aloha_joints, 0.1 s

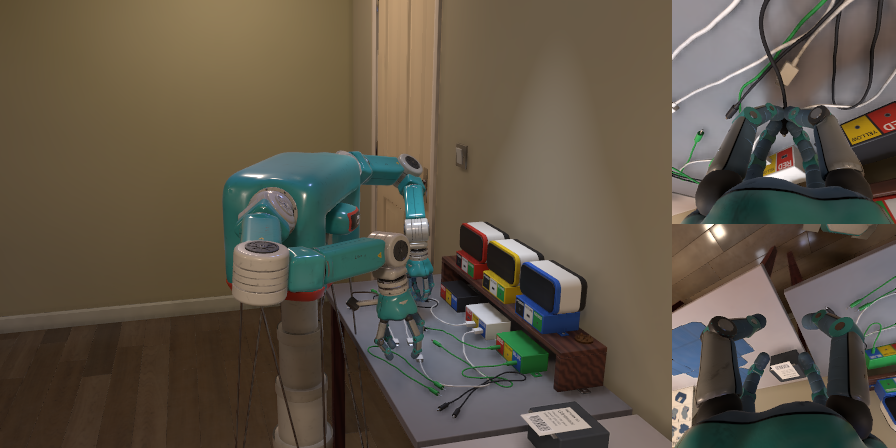R joints 43 84 -45 135 79 -81 10, 348 -332 215, 16 2 -99, 62 78 12, 55, tips 0 -34 123, 34 0 123, 0 34 123, -34 0 123. L joints 46 76 -83 135 51 -67 27, 278 313 65, 8 1 -100, -62 78 -4, 7, tips 0 8 122, 8 0 122, 0 -12 123, -13 0 123. Torso joints 507. Base. Camera 570 -1514 816, -28 92 -27, 96 29 -1
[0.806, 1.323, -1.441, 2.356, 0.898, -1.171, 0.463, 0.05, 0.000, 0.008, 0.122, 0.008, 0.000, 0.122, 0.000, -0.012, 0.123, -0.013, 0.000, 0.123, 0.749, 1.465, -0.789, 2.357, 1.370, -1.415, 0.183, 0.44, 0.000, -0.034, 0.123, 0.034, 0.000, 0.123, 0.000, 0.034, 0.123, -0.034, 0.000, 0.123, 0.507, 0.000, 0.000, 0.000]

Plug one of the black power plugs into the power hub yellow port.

[0.766, 1.394, -1.421, 2.352, 0.878, -1.142, 0.664, 0.00, 0.000, -0.003, 0.115, -0.009, 0.000, 0.111, 0.000, 0.008, 0.111, 0.005, 0.000, 0.111, 0.750, 1.464, -0.789, 2.358, 1.370, -1.416, 0.184, 0.44, 0.000, -0.035, 0.123, 0.034, 0.000, 0.123, 0.000, 0.035, 0.123, -0.034, 0.000, 0.123, 0.507, 0.000, 0.000, 0.000]
